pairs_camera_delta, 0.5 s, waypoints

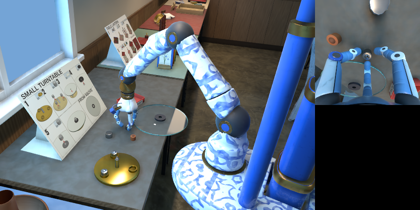R -140 93 1300, -5 86 50, -35 -49 80, 36, tips 0 -26 146, 23 13 147, -23 13 146. Base. Camera 770, 6 -86 -51

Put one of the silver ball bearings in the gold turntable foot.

position x=+0 y=+0 z=+1 grip=-13 thumb thumb_x=+0 thumb_y=+8 thumb_z=+0 index index_x=-6 index_y=-3 index_z=+0 middle middle_x=+6 middle_y=-3 middle_z=+0 | base forward=+0 left=+0 turn_left=+0.0
